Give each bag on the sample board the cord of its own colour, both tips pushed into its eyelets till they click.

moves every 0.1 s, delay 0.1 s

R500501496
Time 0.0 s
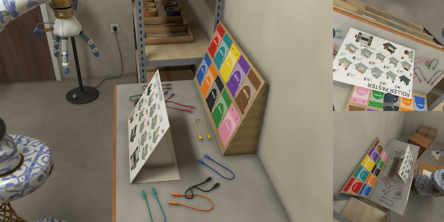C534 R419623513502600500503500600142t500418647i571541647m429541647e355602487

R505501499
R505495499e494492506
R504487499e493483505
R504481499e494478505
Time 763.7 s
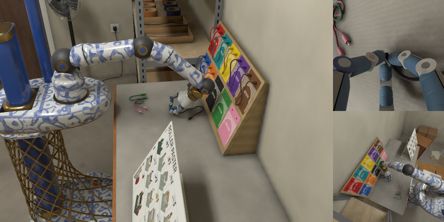C534 R507730596442572538560569461009t500486646i507504646m486503647e475642577

R500486500
R500492500
hold
hold
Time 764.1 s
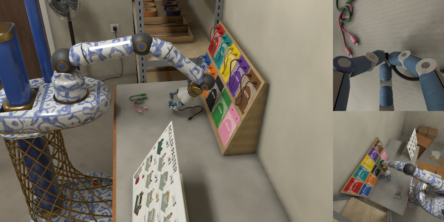C534 R507726596442572538560569461009t500486646i507504646m486503647e474638577

hold
hold
Re499498493
Re499498487
Re499499485
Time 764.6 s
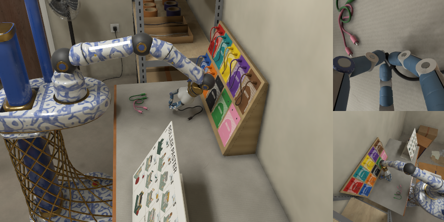C534 R507726596442572538560569461009t500486646i507504646m486503647e474638576

R500499500e499499485
R500491501499498497500e497487493
R499481503497494493500
R498471506494482483500
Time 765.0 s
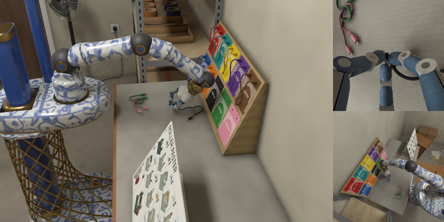C534 R507723596443574535564567461009t500486646i507504646m486503648e474636571

R497465507490469471500
R496461508489464468500
R496460507490463471500
R497462506491462473500
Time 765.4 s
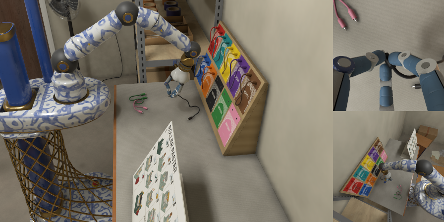C534 R506709599470595504595530492009t500486646i507504646m486503648e461608581

R497463507491462473500
R496463507492461474500
R496463506492460476500
R496464505493461476500
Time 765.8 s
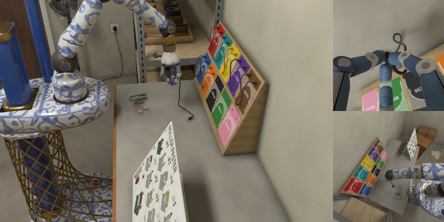C534 R506693601515598487588493547009t500486646i507504646m486503648e438586586

R496464505494462477500
R496464504493464478500
R497465503493466478500
R498466504494467479500
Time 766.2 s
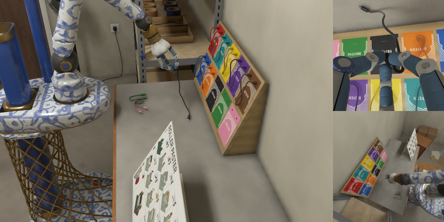C534 R506676603553585498541476588009t500486646i507505646m486503648e415575582

R498465504494468480500
R498467503494470481500
R498470503494473483500e474498494
R499471505494473483500
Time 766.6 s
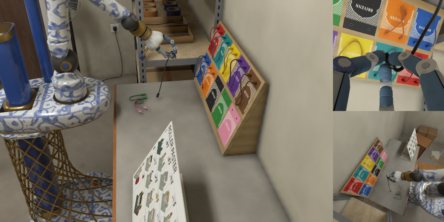C534 R505661605572566522488480597009t500486646i507505646m486503648e398571575

R499474508493471484500
R499478514493466485500
R499484520492459486500
R498497518491459489500
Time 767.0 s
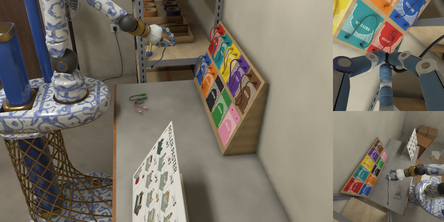C534 R504649611568553551440500580009t500486646i507505646m486503648e393571574

R499511510493466492500
R502520496496477495500
R505526478499490498500
R505529466
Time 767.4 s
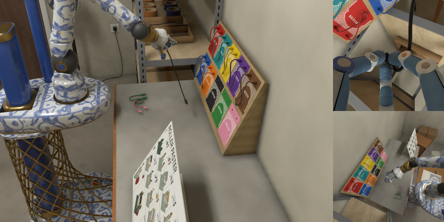C534 R504655614546553571413514546009t500486646i507505646m486503648e408573573

R505529463
R506529464
R507529464
R512528468
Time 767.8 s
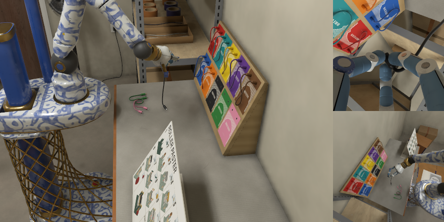C534 R506668598546552572412514546009t500486646i507505646m486503648e421577568

R522528477
R532526489
R538521501
R541516510
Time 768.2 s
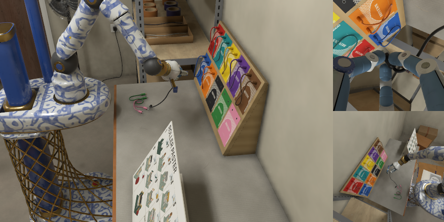C534 R517680589546552572412513546009t500486646i507505646m486503648e437585563

R542514514
R543513515
R543513515
R539512513
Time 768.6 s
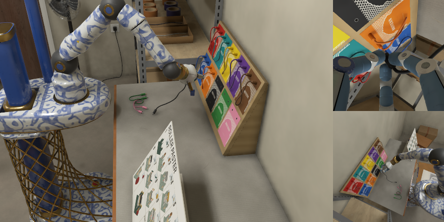C534 R536687595545552572412513545009t500486646i507505646m486503648e450595564

R531509509
R523506506
R518504504
R512502502
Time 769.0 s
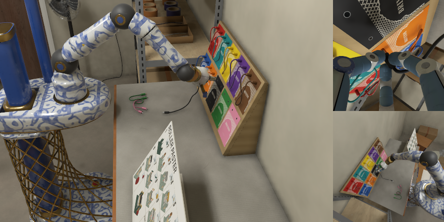C534 R549691599545552572412513546009t500486646i507505646m486503648e459605565

hold
hold
R500499500
hold
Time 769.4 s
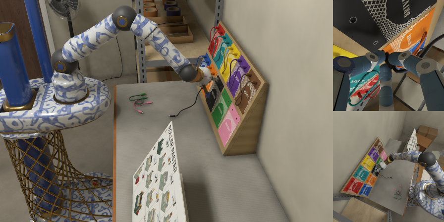C534 R551692599546552572412514546009t500486646i507505646m486503648e460607566

R500500500
hold
hold
hold
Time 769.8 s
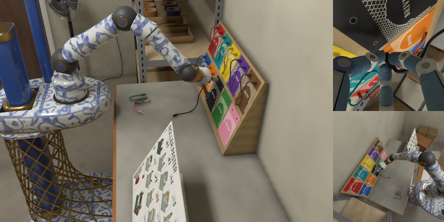C534 R551692599546552572413514546009t500486646i507505646m486503648e460607566

hold
hold
hold
hold
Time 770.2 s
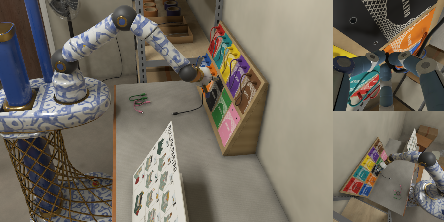C534 R551692599546552572413514546009t500486646i507505646m486503648e460607566

hold
hold
hold
hold
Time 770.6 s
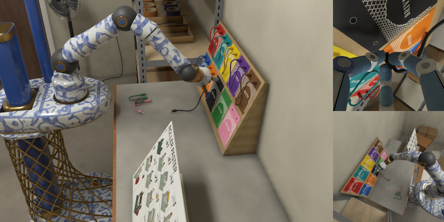C534 R551692599546552572413514546009t500486646i507505646m486503648e460607566

hold
hold
hold
hold
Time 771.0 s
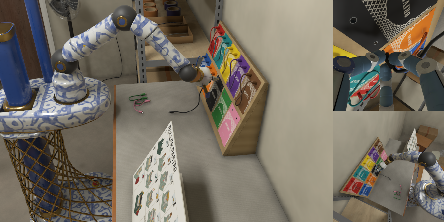C534 R551692599546552572413514546009t500486646i507505646m486503648e460607566

hold
hold
hold
hold
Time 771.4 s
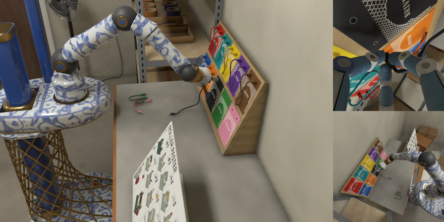C534 R551692599546552572413514546009t500486646i507505646m486503648e460607566

hold
hold
hold
hold
